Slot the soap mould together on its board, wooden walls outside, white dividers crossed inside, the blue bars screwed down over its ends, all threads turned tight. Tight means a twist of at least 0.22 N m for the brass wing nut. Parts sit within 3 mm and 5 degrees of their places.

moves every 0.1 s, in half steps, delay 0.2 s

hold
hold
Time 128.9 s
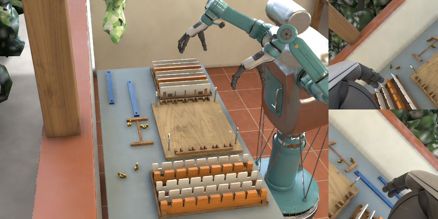C534 R538707695500600500402500480096t515488623i524605624m506606625e571682769 L580684577500600500598500520096t515512623i523394624m506394625e651679548

Li501500500
Li502500500m501500500
Li502500500m502500500
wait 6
Ri501500500
Ri502500500m501500500
Rm502500500
Rm502500500
hold
Ri501500500
hold
hold
B503503499
B512512497
B523524495
B532533494
B537537493
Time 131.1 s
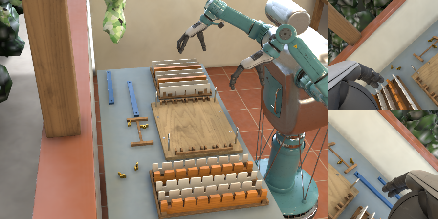C534 R535707690500600500402500481096t515488623i524605624m506606625e568682764 L576683573500600499598500519096t515512623i523394624m506394625e646679542

B536536492
B531531493
B523523495
B512512498
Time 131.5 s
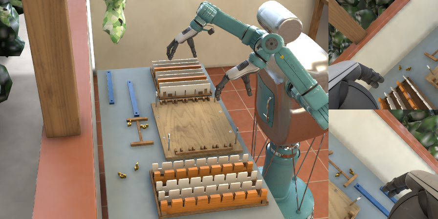C534 R522707674500600500401500483096t515488623i524605624m506606625e557682747 L561684556500600500599500517096t515512623i523394624m506394625e631679525

hold
hold
hold
hold
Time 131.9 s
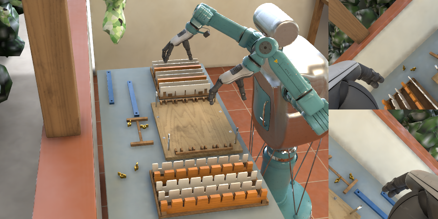C534 R520707671500600500401500484096t515488623i524605624m506606625e555682744 L558684553500600500599500516096t515512623i523394624m506394625e628679521

hold
hold
R500500502i500498501 L500502500i501502501
R500504510500494500500t500505501i500491501m500494500 L499512494500504500500t500495501i500509501m500506500
R499510524500488500500t500511501i500486501m500488500 L497528487500510500500t500489501i500514501m500512500
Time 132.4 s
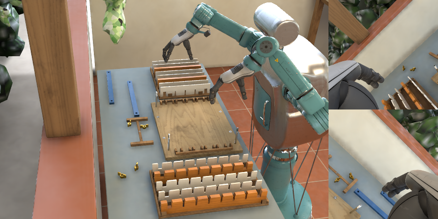C534 R520707672500600500401500483096t515488623i524605624m506606625e555682744 L558684553500600500599500517096t515512623i523394624m506394625e628679521

R496520546500480500500t500512501i500488500m500488500 L496548479500518500500t500488501i500512500m500512500
R495526562500472500500t500513500i500490500m500488500 L494568470500524500500t500487500i500510500m500512500
R496532577500464500500t500512500i500489500m500488500 L491586463500530500500t500488500i500511500m500512500
R497534583500460500500t500512500i500489500m500488500 L491594457500534500500t500488500i500511500m500512500
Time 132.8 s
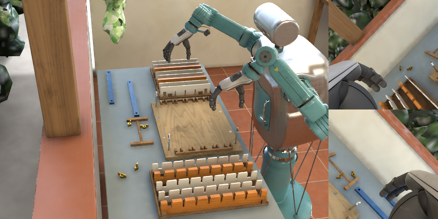C534 R519711680500600500405500470075t515501624i524589626m506593625e560688754 L557694549500600500600500505075t515499624i524410626m506407625e632687518

R494536587500460500500t500512500i500489500m500488500 L491598457500536500500t500488500i500511500m500512500
R494536587500460500500t500511500i500488500m500488500 L491594457500536500500t500489500i500512500m500512500
R494536587500460500500t500510500i500487500m500488500 L492584460500536500500t500490500i500510500m500512500
R494536587500460500500t500509500i500492500m500488500 L492568461500536502500t500491500m500505500
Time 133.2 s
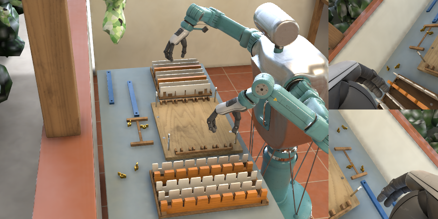C534 R518717696500600500415500447049t515514624i524577626m506579625e569696767 L556711541500600500598499482049t515486624i524423626m506421625e638696516

R494536587500460500500t500510500i500494500m500495500 L493552464500536502500t500497500i500503500m500505500
R494534587500460500500t500505500i500496500m500495500 L493540468500536500500t500497500
R496536587502460498500t500504500m500497500 L492534470500538500500i500502499
R496536587502460498500t500502499i500498499m500498499 L494532470500538500500t500492499i500504499m500504499
